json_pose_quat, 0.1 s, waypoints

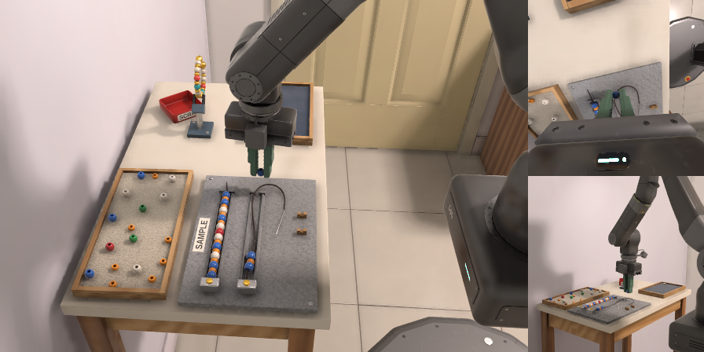R 500 -121 46, 0 0 -100, -99 15 0, 13. Base. Camera 443 575 637, 6 -75 -66, -100 -7 0
{"arm": {"position": [0.500, -0.121, 0.046], "rotation": [0.003, -0.653, 0.757, -0.001], "gripper": 0.013}, "base": [0.000, 0.000, 0.000]}

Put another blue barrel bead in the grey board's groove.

{"arm": {"position": [0.483, -0.136, 0.039], "rotation": [0.001, -0.650, 0.760, -0.001], "gripper": 0.010}}
